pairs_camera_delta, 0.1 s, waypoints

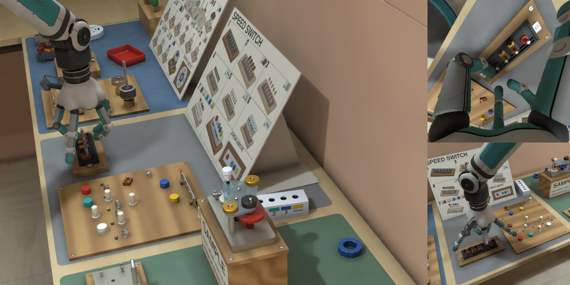R -287 -12 1612, 7 86 50, 99 -12 8, 32, tips 0 -24 132, 113 -36 129, 14 19 133, -14 20 133, -112 -36 130. Camera 1642, -6 -86 -50

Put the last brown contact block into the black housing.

position x=+41 y=+20 z=-45 rotation rx=-2.2 ry=-24.1 rz=-13.8 grip=+1 thumb thumb_x=+0 thumb_y=+1 thumb_z=+1 index index_x=+0 index_y=+0 index_z=+0 middle middle_x=+0 middle_y=-1 middle_z=+0 ring ring_x=+0 ring_y=+0 ring_z=+0 little little_x=-1 little_y=+0 little_z=+0
